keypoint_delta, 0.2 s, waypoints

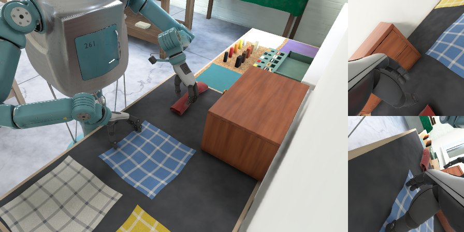R -136 673 619, 29 94 -19, 60 -2 80, 96, tips 17 -6 123, 22 104 125, 4 104 125. L 74 574 748, 0 100 0, -72 0 69, 36, tips 15 -22 125, 21 -72 125, 4 -72 125. Base. Camera 687, 4 67 74, 100 -6 0

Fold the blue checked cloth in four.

R501494499497501497503499504t502500500i500500500m500500500 L500500500497500503503500497t500500500i500500500m500500500
